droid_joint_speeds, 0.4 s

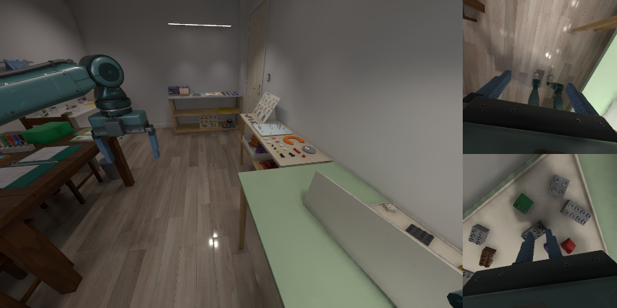R joints 79 135 -128 54 -53 60 15, -193 -725 73, 0 -1 -100, -95 33 0, 24. L joints 109 31 -91 74 103 -103 44, 533 184 345, 0 0 -100, 0 -100 0, 110. Torso joints 397. Base. Camera 118 -17 569, 85 -16 -51, -19 -98 0

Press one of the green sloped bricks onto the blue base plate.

[0.14, 0.07, 0.06, 0.02, -0.22, 0.03, -0.61, 0.78, 0.00, 0.00, 0.00, 0.00, 0.00, 0.00, 0.00, 0.00, 0.001, 0.000, 0.000, 0.000]
